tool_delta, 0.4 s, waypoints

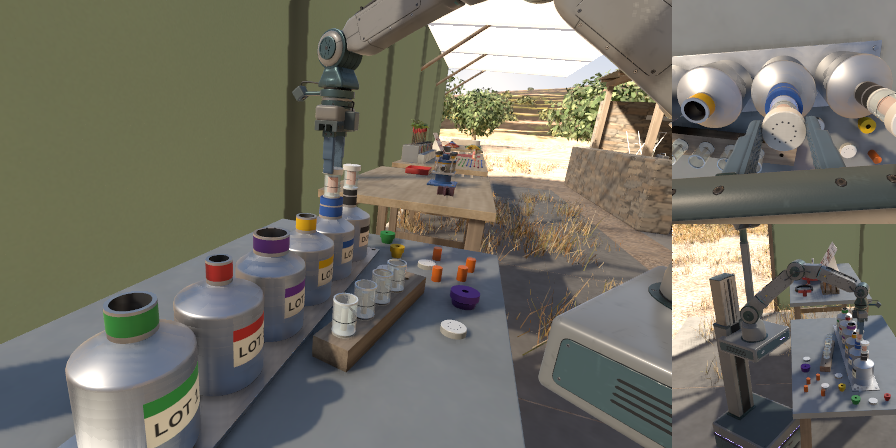R 0 92 767, 0 100 1, 35 0 94, 42. Base. Camera 338, 2 27 96, 100 -6 0

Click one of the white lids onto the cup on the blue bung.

R500500515500500500488
